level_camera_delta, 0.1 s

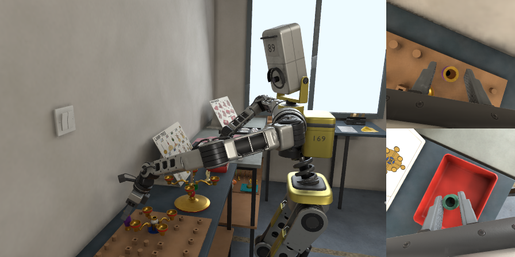R 146 598 1708, -20 87 46, 91 -1 42, 26. L -270 593 1040, -50 86 4, 9 0 100, 50. Base. Camera 674, 0 24 97, 100 1 0

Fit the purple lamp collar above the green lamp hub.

R501501501500500500528 L500500500500500500460 B500500500
